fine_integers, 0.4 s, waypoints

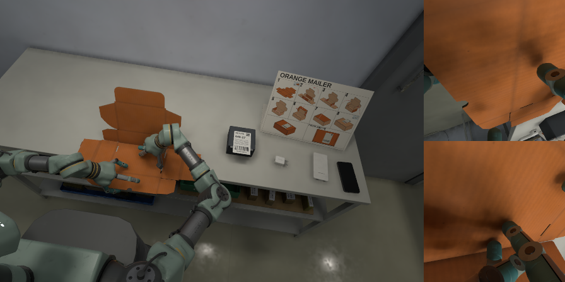R 550 -39 817, 7 55 -83, 8 83 55, 30, tips 0 34 130, 13 11 155, -16 9 154. L 413 0 820, 26 -49 -83, 92 39 6, 100, tips 0 58 147, 50 -29 147, -50 -29 147. Base. Camera 46 -313 1754, 55 0 -84, 13 -99 9
55047,-3944,81735,1510,29585,8902,3036,0,3384,12976,1277,1139,15546,-1613,924,15393,41301,14,82028,14478,21522,-3757,9967,0,5833,14680,4987,-2861,14657,-5009,-2860,14652,0,0,0

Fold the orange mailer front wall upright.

54895,-4331,80204,1697,29912,8559,4102,0,3282,13065,1943,207,15452,-3019,-1064,15308,44422,285,87712,13431,22055,-2054,10060,0,5866,14684,5018,-2903,14657,-4999,-2921,14653,-1,-2,5
